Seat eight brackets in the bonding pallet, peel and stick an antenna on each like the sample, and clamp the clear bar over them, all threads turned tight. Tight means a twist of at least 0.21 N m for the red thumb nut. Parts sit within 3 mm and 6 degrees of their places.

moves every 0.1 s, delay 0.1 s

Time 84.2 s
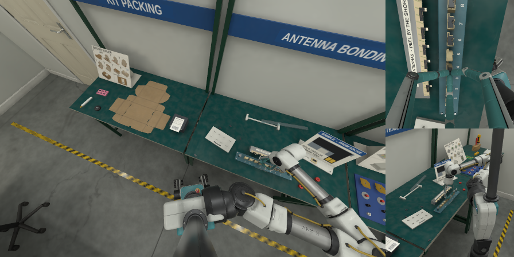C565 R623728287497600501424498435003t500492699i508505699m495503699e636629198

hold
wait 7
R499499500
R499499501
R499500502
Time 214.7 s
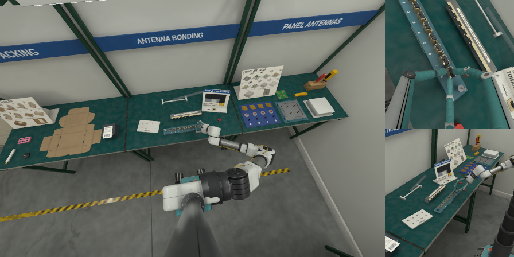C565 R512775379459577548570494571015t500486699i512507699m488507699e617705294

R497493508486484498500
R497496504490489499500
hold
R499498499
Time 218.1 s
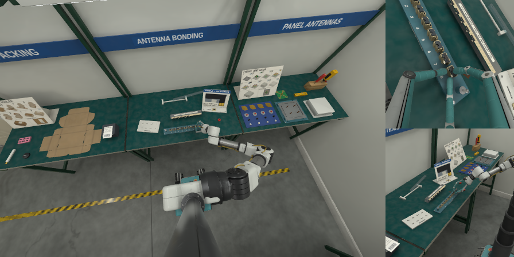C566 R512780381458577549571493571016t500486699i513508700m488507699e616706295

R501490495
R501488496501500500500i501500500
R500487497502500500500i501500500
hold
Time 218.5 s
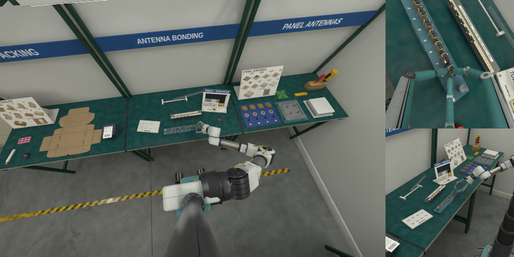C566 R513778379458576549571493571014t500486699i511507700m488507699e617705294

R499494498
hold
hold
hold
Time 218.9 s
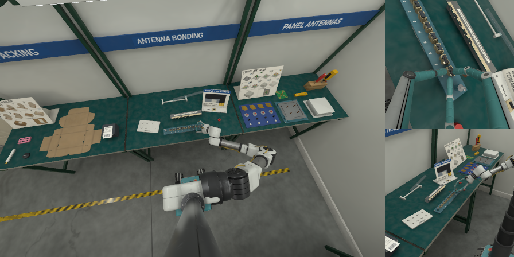C566 R513776379458576550571492570015t500486699i512507700m488507699e618704293

R491495509504499499500e494502506
R481492521508498497500e485509512
R469491535513496495500e472518520
R461493545517496493500e461524523
R456498551519495492500
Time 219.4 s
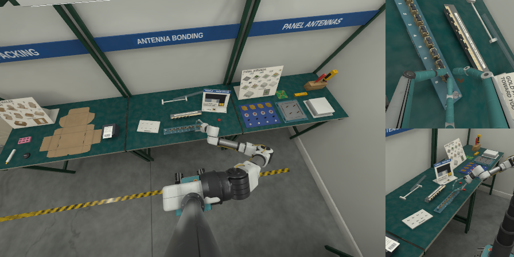C565 R509774384459573554569486571015t500486699i512507700m488507699e613707297

R456503551519495492500
R462510542516496493500
R472515531512497495500
R483513518508499497500
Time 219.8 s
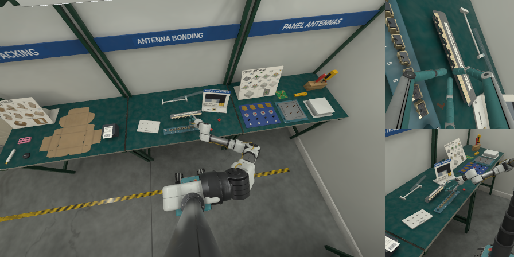C566 R496774401461565566563467570015t500486699i512507700m488507699e599716303

hold
hold
hold
hold
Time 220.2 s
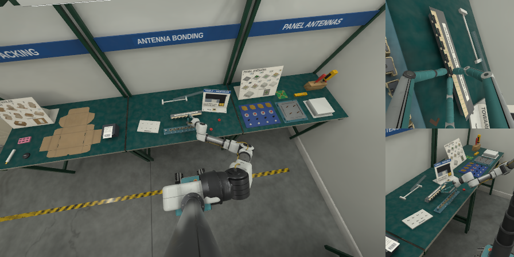C566 R492778406462562569562461568015t500486699i512507700m488507699e593720304

R499503500
R499506502
R499509502
R498508502
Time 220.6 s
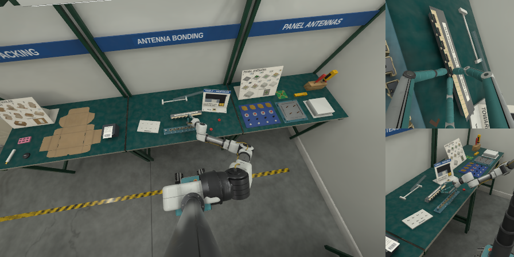C566 R492779406462561570562460568015t500486699i512507700m488507699e592721304

R497506501
R496504502e497500504
R496502502
R497501502
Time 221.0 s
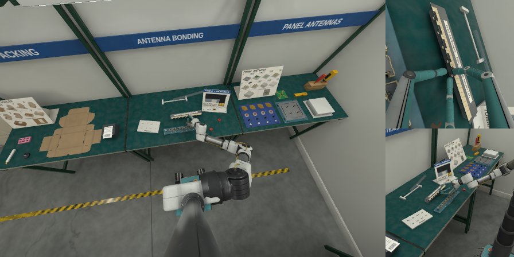C566 R492781407462561570562461568015t500486699i512507700m488507699e591722303

R497499501
R498499500
hold
hold
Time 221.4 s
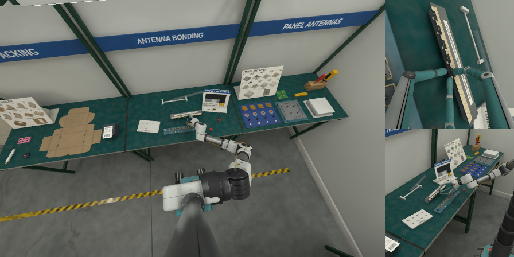C566 R491781408462561570562460568015t500486699i512507700m488507699e590721304

R499498501494500496500
R498496502487500493500
R497494503483500491500
R497495502482500490500
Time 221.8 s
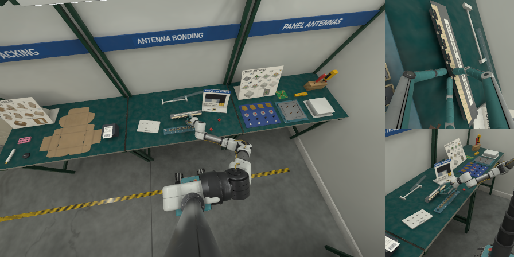C566 R491781408465567565560463571015t500486699i512507700m488507699e589719308

R497495501484500491500
R497495500486500492500
R497495501488500493500e487480524
R496496501489500494500
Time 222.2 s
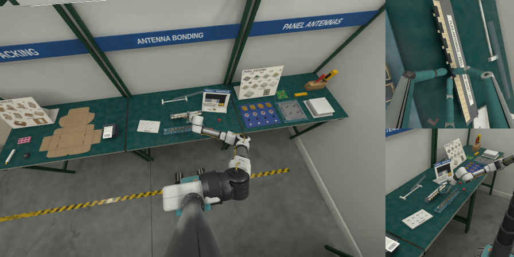C566 R491781408472580553557470576015t500486699i512507700m488507699e586712317

R496496502490500494500
R497496501490500495500
R497497500
hold
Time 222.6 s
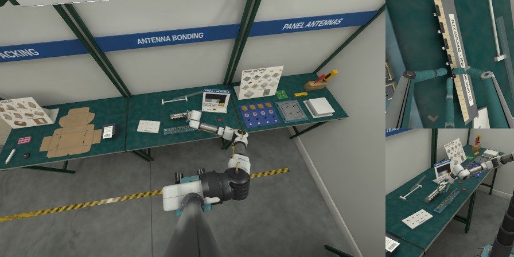C566 R490781408477587544556475579016t500486699i513508700m488507699e582707323

hold
Ri499499499
Ri498499499
hold
hold
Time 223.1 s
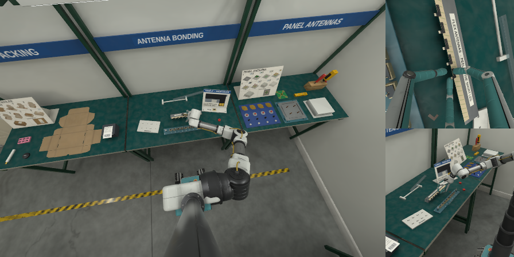C566 R490781408478588542555476580016t500486699i513507699m488507699e580706325

R500499498504500502500i498498500
R501499497508500504500
R502499497513500506500
R504499497514500507500
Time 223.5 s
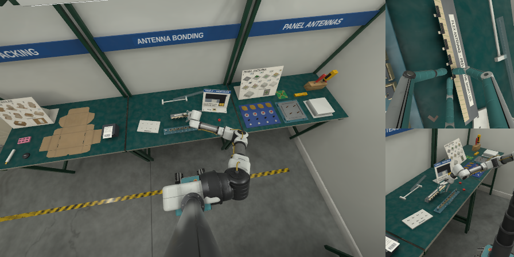C566 R490781408476586546556474579015t500486699i512506700m488507699e582707323

R503499497511500506500i500501500
R504499498i501501500
R503498499
R502497500
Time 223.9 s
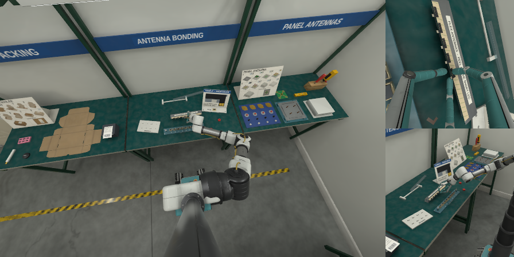C566 R491780408471579555558469575015t500486699i512507700m488507699e586711318

R502495500
R502493499
R501490498
R501488497
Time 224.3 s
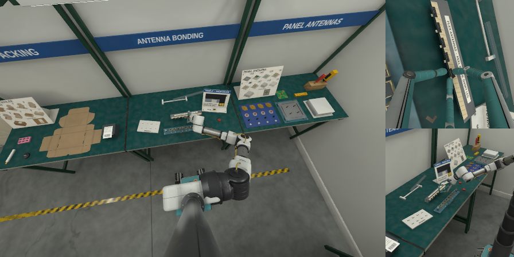C566 R492779408470578555558469575015t500486699i512507700m488507699e588711317

hold
hold
R499497499
R499498499e502496502
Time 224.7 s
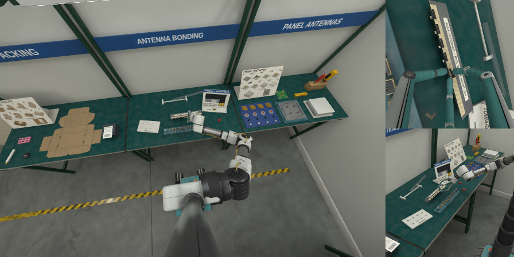C566 R492777408471578555558469575015t500486699i512507700m488507699e589710317

hold
hold
hold
hold
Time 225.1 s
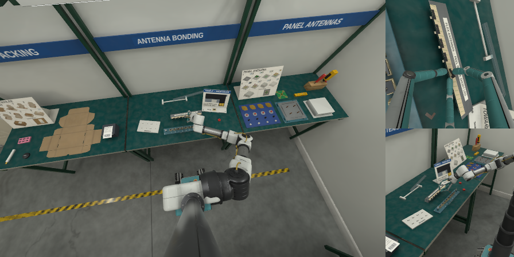C566 R492777408471578555558469575015t500486699i512507700m488507699e589709318

R495497484500501500500
R492496469500503500500
R487494452500506500500
R485493444501507500500e502517484
R484493439501508500500e499518483
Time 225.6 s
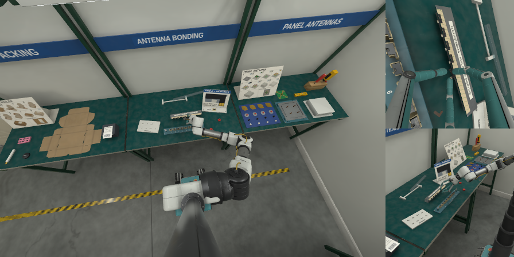C566 R491776401472578556560469574015t500486699i512507700m488507699e589712315

R484493440500508500500e497518484
R486495447500507500500e495518484
R489499456500506500500e494516486
R493502471
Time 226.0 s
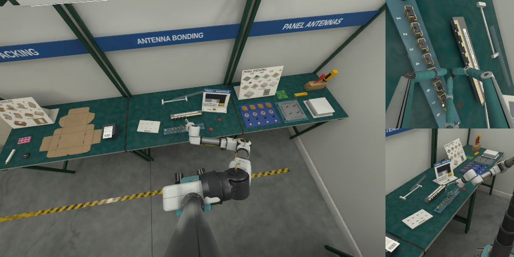C566 R486774383476578558566469569015t500486699i512507700m488507699e588717310

hold
hold
hold
hold
